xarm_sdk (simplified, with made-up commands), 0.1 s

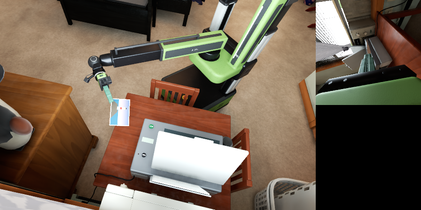R 840 60 195, 9 97 -21, -2 -21 -98, 0. Camera 983 625 1053, -34 -41 -85, -84 54 8
arm.set_servo_cartesian([839.7, 59.6, 194.9, -102.2, 0.2, -5.6])
arm.set_gripper_position(0)

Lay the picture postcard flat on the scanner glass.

arm.set_servo_cartesian([839.7, 59.6, 203.0, -102.5, 0.2, -5.6])
